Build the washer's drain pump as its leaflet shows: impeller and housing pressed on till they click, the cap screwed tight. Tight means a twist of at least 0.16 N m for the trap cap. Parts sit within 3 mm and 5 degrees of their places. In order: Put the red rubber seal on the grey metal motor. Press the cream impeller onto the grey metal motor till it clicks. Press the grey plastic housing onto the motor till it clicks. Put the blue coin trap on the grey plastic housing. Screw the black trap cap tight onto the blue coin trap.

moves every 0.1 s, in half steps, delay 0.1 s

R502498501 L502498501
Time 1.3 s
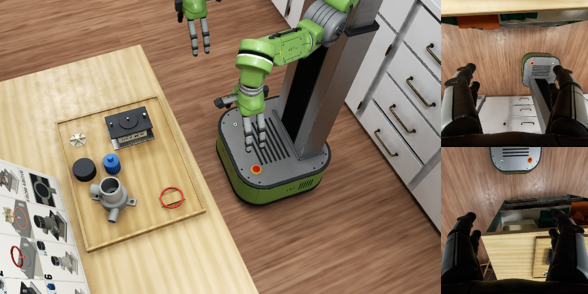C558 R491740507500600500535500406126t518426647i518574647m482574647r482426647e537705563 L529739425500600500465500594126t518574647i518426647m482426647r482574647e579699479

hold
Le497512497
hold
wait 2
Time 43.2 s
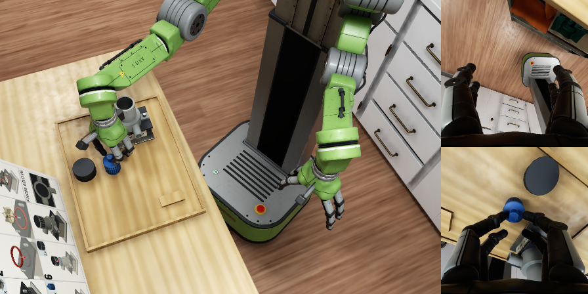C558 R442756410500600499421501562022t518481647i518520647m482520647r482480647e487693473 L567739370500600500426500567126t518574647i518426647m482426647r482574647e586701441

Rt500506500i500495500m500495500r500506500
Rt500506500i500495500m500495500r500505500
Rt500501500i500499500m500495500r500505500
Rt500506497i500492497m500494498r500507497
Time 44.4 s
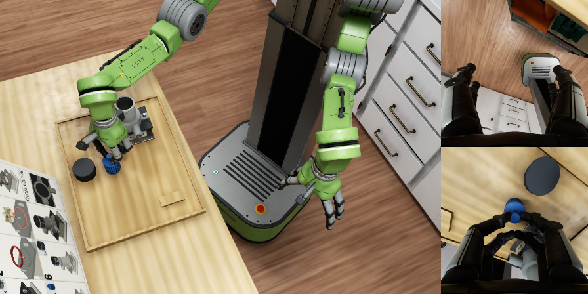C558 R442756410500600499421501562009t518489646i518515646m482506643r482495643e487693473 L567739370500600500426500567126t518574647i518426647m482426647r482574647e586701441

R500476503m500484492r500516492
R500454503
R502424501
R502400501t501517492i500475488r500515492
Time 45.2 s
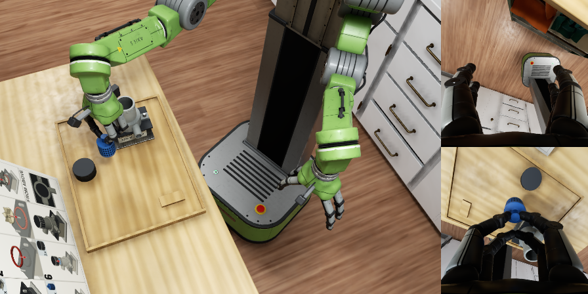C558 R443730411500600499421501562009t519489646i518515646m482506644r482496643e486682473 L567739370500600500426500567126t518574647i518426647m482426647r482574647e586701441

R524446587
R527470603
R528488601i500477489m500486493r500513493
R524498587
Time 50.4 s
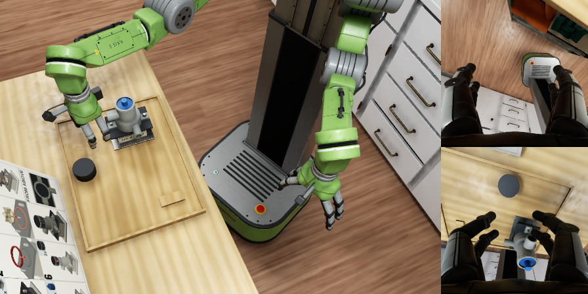C558 R429739412501600502441499581061t519461647i518539647m482538646r482462646e479685471 L567739370500600500426500567126t518574647i518426647m482426647r482574647e586700441

R464580452495512503500
R479582472495508503500
R492568488
R497546497
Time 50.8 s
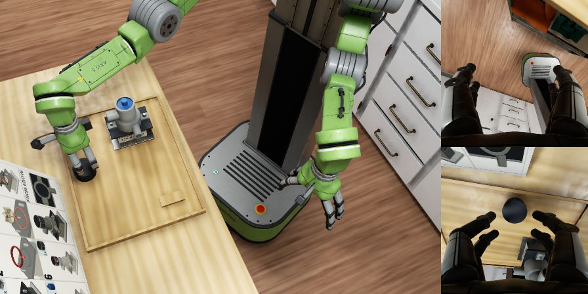C558 R422754403502600501448500585061t519461647i518539647m482538646r482462646e471683462 L567739370500600500426500567126t518574647i518426647m482426647r482574647e586700441

R500526503497506503500
R502510504497510503500
R502502501499508502500
hold
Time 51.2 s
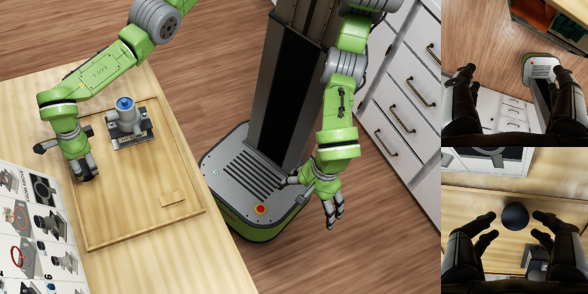C558 R422759402500600500452500588061t519461647i518539647m482538646r482462646e471684461 L567739370500600500426500567126t518574647i518426647m482426647r482574647e586700441

hold
hold
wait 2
R499510504
R497522503
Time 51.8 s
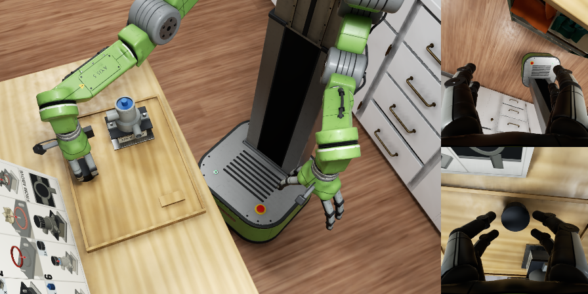C558 R422760402500600500452500588061t519461647i518539647m482538646r482462646e471684461 L567739370500600500426500567126t518574647i518426647m482426647r482574647e586700441

R497530503
R499526502
R502520504
R502508501
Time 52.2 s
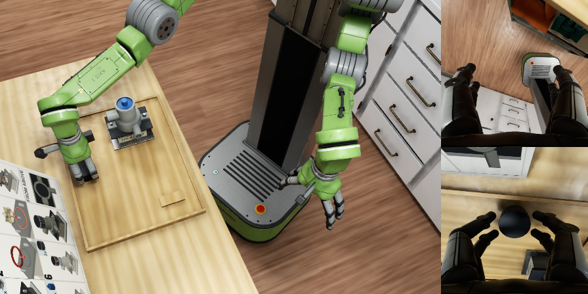C558 R421765402500600500452500588061t519461647i518539647m482538646r482462646e469684460 L567739370500600500426500567126t518574647i518426647m482426647r482574647e586700441

R503502503
hold
Rt500503500i500497500m500497500r500503500
Rt500509500i500492500m500492500r500508500
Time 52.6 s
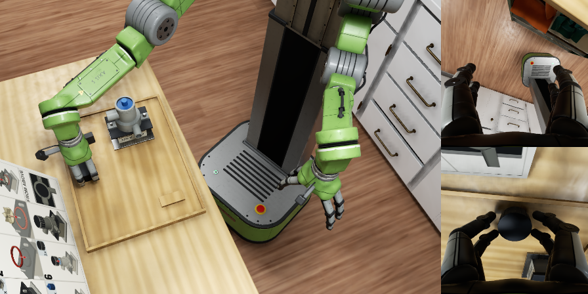C558 R421767402500600500452500588061t519461647i518539647m482538646r482462646e469684460 L567739370500600500426500567126t518574647i518426647m482426647r482574647e586700441

R500500503t500512500i500488500m500488500r500512500
Rt500505500i500496500m500496500r500504500
Rt500508498i500488497m500488498r500512498
Rt500517494i500476492m500474492r500525492
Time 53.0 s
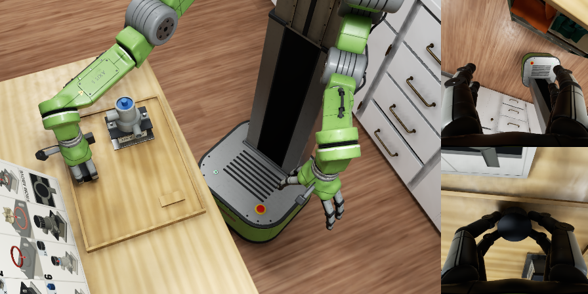C558 R421767402500600500452500588044t519470647i518530647m482531647r482469647e469684459 L567739370500600500426500567126t518574647i518426647m482426647r482574647e586700441

Rt500526490i500463484m500461484r500538484
Rt500526490i500464484m500462483r500538483
Rm500463484
Ri500465485
hold
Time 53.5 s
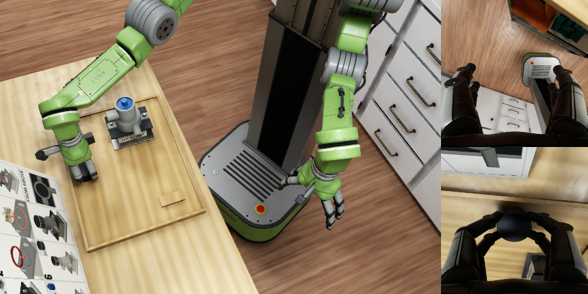C558 R421767402500600500452500588038t520473646i518527645m482528646r482471646e469684460 L567739370500600500426500567126t518574647i518426647m482426647r482574647e586700441

hold
R503478503
R503454503500498500500
R503424503500490500500
R503406505500482500500
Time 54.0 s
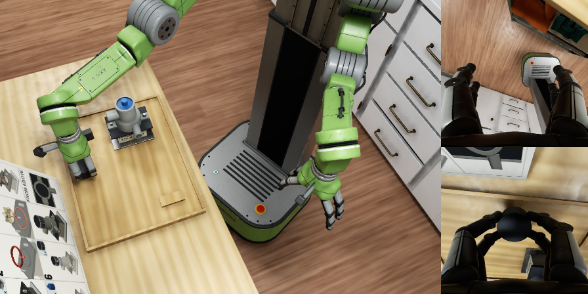C558 R421761402500600500451500587038t520473646i518527645m482528646r482471646e470684460 L567739370500600500426500567126t518574647i518426647m482426647r482574647e586700441

R510396516500474500500
R521400531501470498500
R537414549501468498500
R550430565501468498500
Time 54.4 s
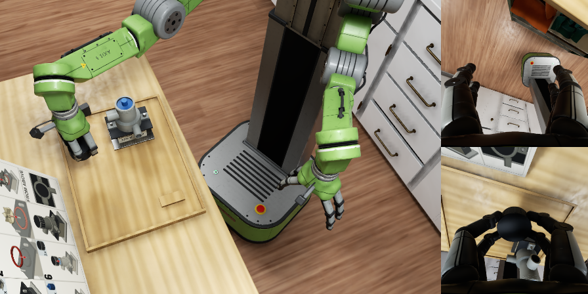C558 R424740406499600499436500577038t520473646i518527645m482528646r482472646e473683465 L567739370500600500426500567126t518574647i518426647m482426647r482574647e586700441

R560446575501468498500
R561454579503468497500
R564458582504468498500
R563462581504470498500
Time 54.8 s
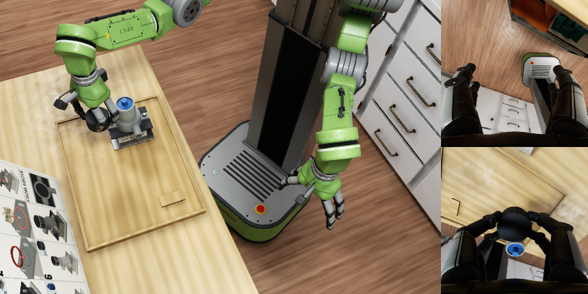C558 R436729421499600498420501560038t520473646i518527645m482528646r482472646e484685477 L567739370500600500426500567126t518574647i518426647m482426647r482574647e586700441

R557470573504472498500
R549480564503476497500e543478551 Le498502499
R533498545503484497500e530492536
R520512527504490498500e516506518
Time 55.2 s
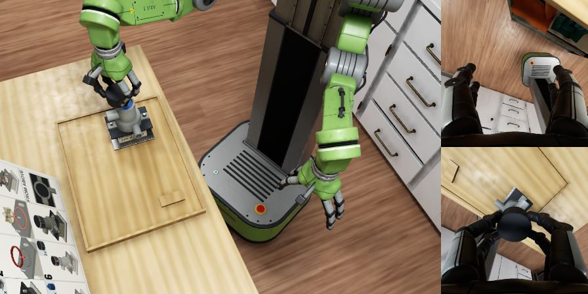C558 R447723435499600498410500544038t520473646i518527645m482528646r482472646e495683491 L567739370500600500426500567126t518574647i518426647m482426647r482574647e586700441

R508516512
R502508504
R500504503501500498500
hold
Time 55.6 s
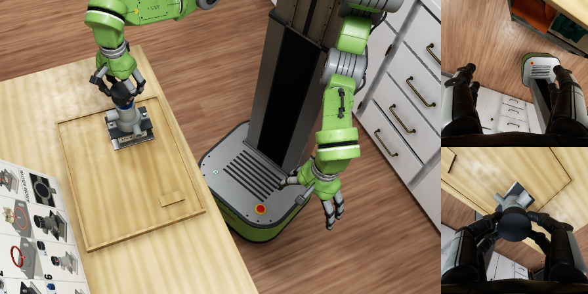C558 R448726437500600500409500542038t520473646i518527645m482528646r482472646e497684493 L567739370500600500426500567126t518574647i518426647m482426647r482574647e586701441

hold
Rt498524491i501465486m501463484r501538484
hold
Ri501465486m501463484r501537484
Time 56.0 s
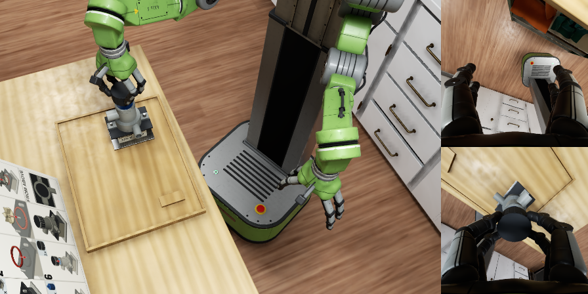C558 R448726437500600500409500542038t519473646i518527645m482528646r482472646e497684493 L567739370500600500426500567126t518574647i518426647m482426647r482574647e586701441

Ri501465486m501463484r501537484
Ri501465486m501463484r501537484
Ri501465486m501463484r501537484
Ri501465486m501463484r501537484
R502500501i501465486m501463484r501537484
R502506501500496500500i501465486m501463484r501537484
R500514500500490500500i501465486m501463484r501537484
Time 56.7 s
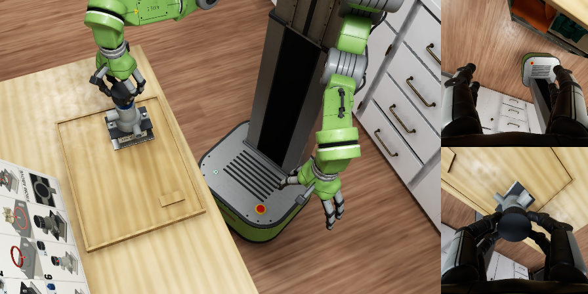C558 R448726437500600500409500542038t519473646i518527646m482528646r482472646e497684493 L567739370500600500426500567126t518574647i518426647m482426647r482574647e586701441

R500520500500482500500i501465486m501463484r501537484
R502522501499476502500i501465486m501463484r501537484
R502520501499476502500i501465486m501463484r501537484
R503518503498480499500i501465486m501463484r501537484
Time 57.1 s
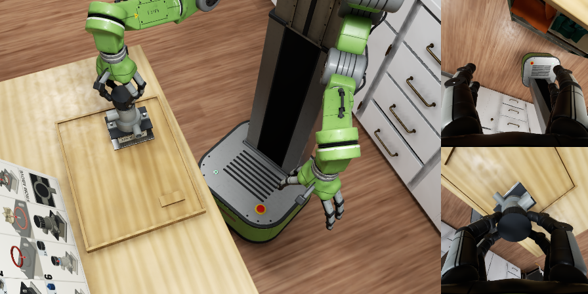C558 R448730437500600500405500531038t519473646i518527646m482528646r482472646e497686493 L567739370500600500426500567126t518574647i518426647m482426647r482574647e586701441

R503512503i501465486m501463484r501537484
R500510503500496500500i501465486m501463484r501537484
Ri501465486m501463484r501537484
Ri501465486m501463484r501538484
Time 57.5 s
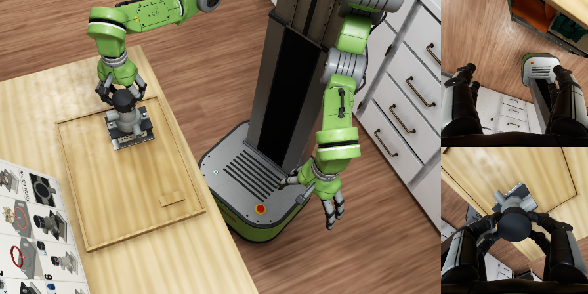C558 R448733437500600500402500522038t519473646i518527646m482528646r482472646e497687494 L567739370500600500426500567126t518574647i518426647m482426647r482574647e586701441

Ri501465486m501463484r501538484
Ri501465486m501463484r501538484
R500502503500508500500i501465486m501463484r501538484
R500502503500546500500i501465486m501463484r501538484
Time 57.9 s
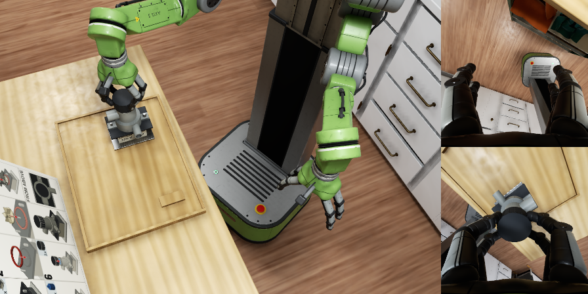C558 R448733437500600500403500522038t519473646i518527646m482528646r482472646e497687494 L567739370500600500426500567126t518574647i518426647m482426647r482574647e586701441

R500502503500588500500i501465486m501463484r501538484
R500502503500612500500i501465486m501463484r501537484
R500502503500618500500i501465486m501463484r501537484
R500502503500618500500i501465486m501463484r501538484
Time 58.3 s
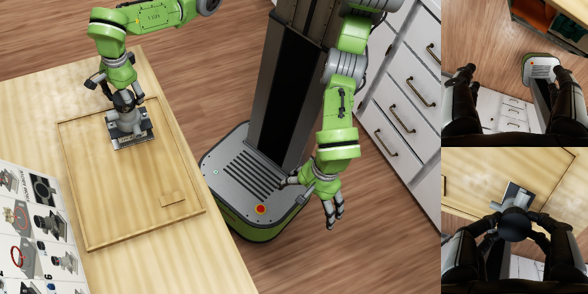C558 R448733437500600500426500567038t519473646i518527646m482528646r482472646e497690493 L567739370500600500426500567126t518574647i518426647m482426647r482574647e586701441

R502502501500618500500i501465486m501463484r501538484e498514499
R502502501500618500500i501465486m501463484r501538484e500506500
R502502501500618500500i501465485m501463483r501537483e500504500
R502502501500618500500i501465485m501463483r501537483e500504500
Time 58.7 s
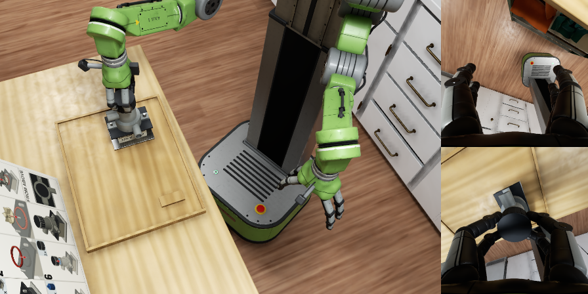C558 R448733437500600500500500600038t519473646i518527646m482528646r482472646e496692493 L567739370500600500426500567126t518574647i518426647m482426647r482574647e586701441

R502502501500618500500i501465485m501463483r501537483e500502500
R502502501500618500500i501465485m501463483r501537484e502498501
R502502501500618500500i501465485m501463483r501537484
R502502501500618500500i501465485m501463483r501537484e498504499
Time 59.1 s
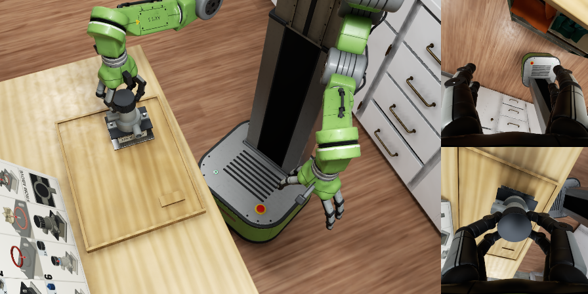C558 R448733437500600500581500559038t519473646i518527646m482528646r482472645e497693493 L567739370500600500426500567126t518574647i518426647m482426647r482574647e586701441

R502502501500616500500i501465485m501463483r501537484e498500499
R500502500500616500500i501465485m501463483r501537484e498498499
R500502500500616500500i501465485m501463483r501537484e497502497
R500502500501618498500i501465485m501463483r501537484e497502497
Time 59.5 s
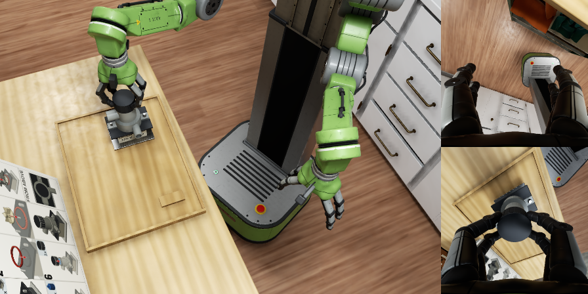C558 R448733437500600499598500480038t519473646i518527646m482528646r482472645e497693493 L567739370500600500426500567126t518574647i518426647m482426647r482574647e586701441

R500502500501618498500i501465485m501463483r501537484e497502497
R500502500500616500500i501465485m501463483r501537484e498502499
R500500500500616500500i501465485m501463483r501537484e498502499
R500500500500616500500i501465485m501463483r501537484e497502497
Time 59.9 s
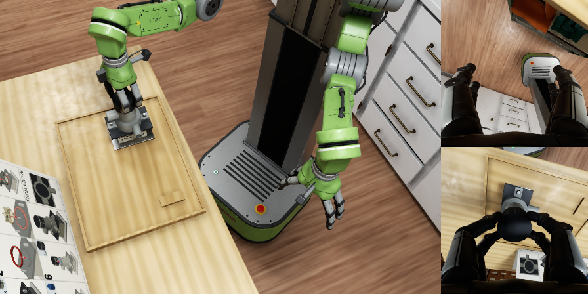C558 R448734437500600500551500414038t519473646i518527646m482528646r482472645e497693493 L567739370500600500426500567126t518574647i518426647m482426647r482574647e586701441

R500502500500618500500i501465485m501463483r501537484e497500497
R500500500500618500500i501465485m501463483r501537484e498500499
R500500500498616499500i501465486m501463484r501537484e498500499
R500500500498616499500i501465485m501463483r501537484e498500499
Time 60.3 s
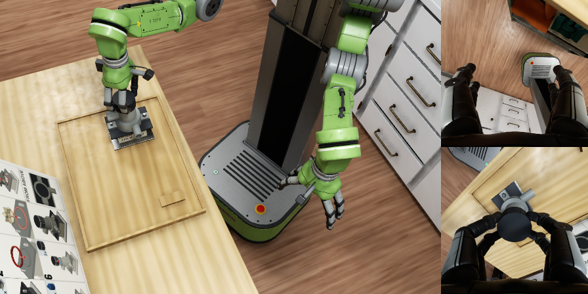C558 R448734437500600500470500405038t519473646i518527646m482528646r482472645e497694493 L567739370500600500426500567126t518574647i518426647m482426647r482574647e586701441

R499500502500616500500i501466485m501463483r501537484e498500499
R499500502500616500500i501465485m501463483r501537484
R499500502500616500500i501465486m501463484r501537484
R499500502498616499500i501465485m501463483r501537484
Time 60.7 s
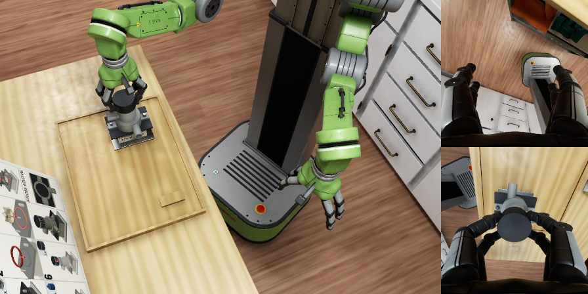C558 R448734437500600500409500458038t519473646i518527646m482528646r482472645e496694492 L567739370500600500426500567126t518574647i518426647m482426647r482574647e586701441

R499500502498608499500i501466485m501463483r501537484
R499500502500570500500i501466485m501463483r501537484e497508497
R500500500500528500500i501466486m501463484r501537484
Ri501466486m501463484r501537484
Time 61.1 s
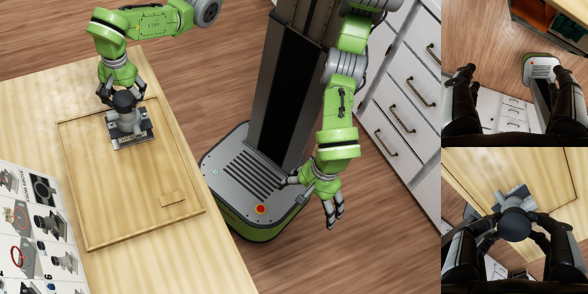C558 R448734437500600500402500519038t519473646i518527646m482528646r482472645e495698491 L567739370500600500426500567126t518574647i518426647m482426647r482574647e586701441

Ri501466486m501463483r501537484
Rt499518494i501473490m501471489r501529489
Rt500506499i500490498m500490498r500511498
Rt500499500i500501500m500500501r500500501
Rt500499500i500501500m500501500r500499500
Rt500499500i500502500m500501500r500499500
Rt500499500i500502500m500502500r500499500
Rt500495500i500506500m500505500r500495500
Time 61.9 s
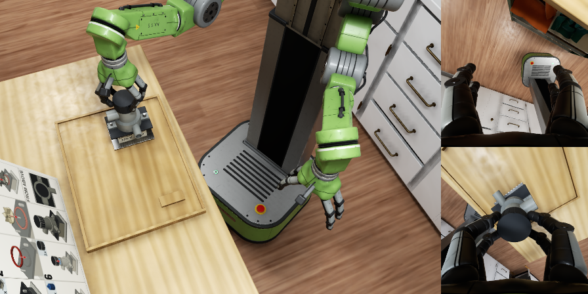C558 R448734437500600500402500519043t519470646i518530646m482531646r482469646e495698491 L567739370500600500426500567126t518574647i518426647m482426647r482574647e586701441

Rt499493500i500507500m500507500r500494500
Rr500494500
Rm500503500r500498500
R502498504500492500500
